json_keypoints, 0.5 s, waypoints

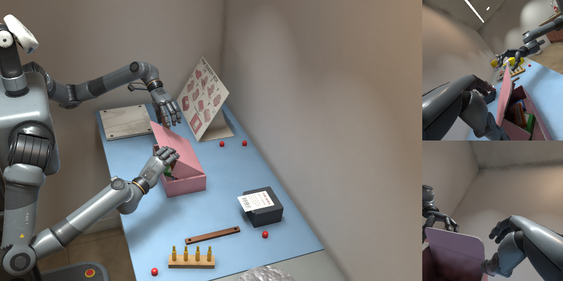R 479 -108 1064, 70 63 -35, 46 -2 89, 48, tips 17 15 124, 26 79 125, 6 79 124, -15 79 121. L 541 121 1059, 9 -41 -91, -19 89 -42, 94, tips 17 9 123, 29 -102 125, 6 -102 124, -17 -101 121. Base. Camera 173 -1274 2059, 30 74 -60, 94 -35 4
{"right": {"points": [395.4, -183.9, 1105.3, 463.1, -107.7, 1033.4, 494.5, -109.1, 1093.6], "thumb": [16.8, 14.6, 123.8], "index": [26.5, 78.9, 124.6], "middle": [5.6, 79.1, 124.2], "ring": [-15.5, 79.3, 120.7]}, "left": {"points": [530.2, 170.2, 1167.8, 530.6, 171.0, 1035.0, 551.9, 70.2, 1083.2], "thumb": [17.0, 8.6, 123.0], "index": [28.6, -101.6, 125.0], "middle": [5.6, -101.6, 124.5], "ring": [-17.5, -101.2, 121.3]}, "base": [0.0, 0.0, 0.000]}

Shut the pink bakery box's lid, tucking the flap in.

{"right": {"points": [379.3, -64.0, 1114.8, 468.7, -26.1, 1039.7, 492.8, -27.0, 1086.0], "thumb": [16.9, 22.7, 123.8], "index": [26.0, 69.3, 124.6], "middle": [5.6, 71.2, 124.1], "ring": [-15.1, 70.7, 120.7]}, "left": {"points": [531.2, 170.4, 1167.5, 531.4, 171.1, 1034.8, 552.7, 70.5, 1082.8], "thumb": [16.3, 8.1, 123.0], "index": [28.5, -101.5, 125.2], "middle": [5.6, -101.8, 124.5], "ring": [-17.0, -101.4, 121.3]}}
